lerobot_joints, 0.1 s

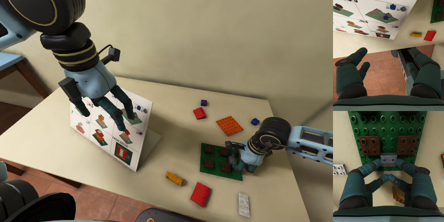R joints 96 58 -117 120 -100 68 -118, 396 -211 26, 2 1 -100, 100 3 2, 25, tips 19 -20 130, 19 21 131, -19 5 126, -19 -5 126. L joints 121 66 -83 131 124 -107 152, 301 210 311, 0 0 -100, -17 -99 0, 89, tips 19 53 131, 19 -52 131, -19 -52 131, -19 52 131. Torso joints 605. Base. Head 14 49. Camera 128 19 563, 64 16 -75, 24 -97 0
{"right_j1.pos": 96.0, "right_j2.pos": 57.9, "right_j3.pos": -117.2, "right_j4.pos": 120.4, "right_j5.pos": -99.7, "right_j6.pos": 68.0, "right_j7.pos": -117.8, "right_grip.pos": 22, "right_thumb_x.pos": 18.6, "right_thumb_y.pos": -19.6, "right_thumb_z.pos": 130.2, "right_index_x.pos": 18.6, "right_index_y.pos": 21.1, "right_index_z.pos": 131.0, "right_middle_x.pos": -18.6, "right_middle_y.pos": 4.6, "right_middle_z.pos": 125.9, "right_ring_x.pos": -18.6, "right_ring_y.pos": -5.4, "right_ring_z.pos": 126.2, "left_j1.pos": 121.4, "left_j2.pos": 65.7, "left_j3.pos": -83.1, "left_j4.pos": 131.3, "left_j5.pos": 124.1, "left_j6.pos": -106.6, "left_j7.pos": 152.0, "left_grip.pos": 80, "left_thumb_x.pos": 18.6, "left_thumb_y.pos": 52.8, "left_thumb_z.pos": 131.1, "left_index_x.pos": 18.6, "left_index_y.pos": -52.4, "left_index_z.pos": 131.2, "left_middle_x.pos": -18.6, "left_middle_y.pos": -52.4, "left_middle_z.pos": 131.2, "left_ring_x.pos": -18.6, "left_ring_y.pos": 52.4, "left_ring_z.pos": 131.2, "t1.pos": 605.1, "forward.pos": 0.0, "left.pos": 0.0, "turn_left.pos": 0.0, "pan.pos": 13.9, "tilt.pos": 48.5}

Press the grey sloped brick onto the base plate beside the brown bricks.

{"right_j1.pos": 95.4, "right_j2.pos": 56.7, "right_j3.pos": -118.3, "right_j4.pos": 119.2, "right_j5.pos": -100.4, "right_j6.pos": 66.7, "right_j7.pos": -117.5, "right_grip.pos": 9, "right_thumb_x.pos": 18.7, "right_thumb_y.pos": 6.4, "right_thumb_z.pos": 118.3, "right_index_x.pos": 18.6, "right_index_y.pos": -20.8, "right_index_z.pos": 106.0, "right_middle_x.pos": -18.6, "right_middle_y.pos": -17.8, "right_middle_z.pos": 110.1, "right_ring_x.pos": -18.6, "right_ring_y.pos": 18.0, "right_ring_z.pos": 110.4, "left_j1.pos": 121.1, "left_j2.pos": 65.8, "left_j3.pos": -83.4, "left_j4.pos": 131.4, "left_j5.pos": 123.7, "left_j6.pos": -106.4, "left_j7.pos": 151.9, "left_grip.pos": 80, "left_thumb_x.pos": 18.6, "left_thumb_y.pos": 52.5, "left_thumb_z.pos": 131.1, "left_index_x.pos": 18.6, "left_index_y.pos": -52.9, "left_index_z.pos": 131.3, "left_middle_x.pos": -18.6, "left_middle_y.pos": -52.9, "left_middle_z.pos": 131.3, "left_ring_x.pos": -18.6, "left_ring_y.pos": 52.9, "left_ring_z.pos": 131.3, "t1.pos": 607.2, "forward.pos": -0.1, "left.pos": 0.0, "turn_left.pos": 0.0, "pan.pos": 13.9, "tilt.pos": 48.5}
